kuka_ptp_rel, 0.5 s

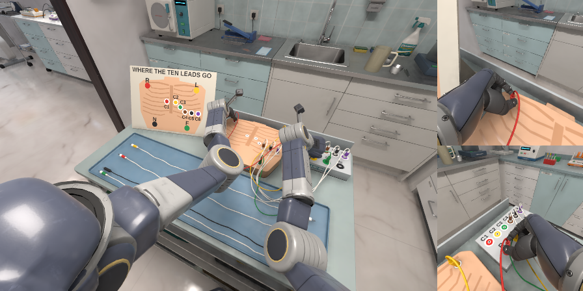R joints -38 59 34 43 -67 -64 104, 723 -43 92, 53 20 -82, 35 -94 0, 1, tips 14 34 125, 16 56 125, 6 44 65, -10 43 58, -22 41 52. L joints -7 69 70 33 -45 -34 29, 797 297 70, 46 -39 -80, -64 -77 0, 0, tips 16 -37 124, 17 -57 125, 7 -45 63, -10 -43 56, -22 -42 51. Torso joints 614. Base. Camera 107 37 617, 63 31 -71, 45 -90 0

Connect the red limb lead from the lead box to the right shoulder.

R: PTP_REL {A1 -0.19, A2 -0.21, A3 0.07, A4 0.59, A5 0.13, A6 -0.11, A7 -0.29}
R: GRIP(0.4)
L: PTP_REL {A1 -0.27, A2 -0.07, A3 0.09, A4 0.53, A5 0.28, A6 -0.15, A7 -0.32}
L: GRIP(5.8)
L: SET_thumb({thumb_x -1.2, thumb_y 21.2, thumb_z 6.2})
L: SET_index({index_x -3.3, index_y -21.4, index_z 7.5})
